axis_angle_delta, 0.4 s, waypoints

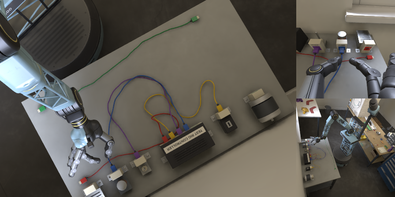R 766 -208 78, 74 -27 -62, -34 -94 1, 21, tips 0 -23 176, 30 124 157, 0 21 178, -30 124 157. Base. Camera 820 -11 1486, -6 6 -100, 72 70 0

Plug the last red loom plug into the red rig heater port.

position: -2.7 -8.0 -1.3; rotation: -0.03 0.95 0.31 8.4; gripper: 2.1; thumb: 0.0 0.0 0.0; index: 0.0 0.1 0.0; middle: 0.0 0.1 0.1; ring: 0.0 0.0 0.0
base: 0.0 0.0 0.0
